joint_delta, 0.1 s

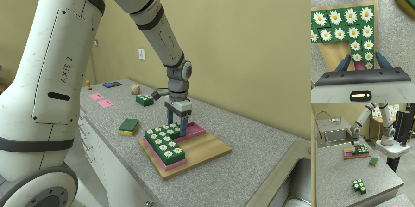R joints -3 20 116 0 44 24, 517 21 60, -1 0 -100, 37 93 0, 78. Torso joints 504. Camera 55 -289 401, 68 61 -40, 67 -75 -1

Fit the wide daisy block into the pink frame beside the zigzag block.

R482485466505547545500
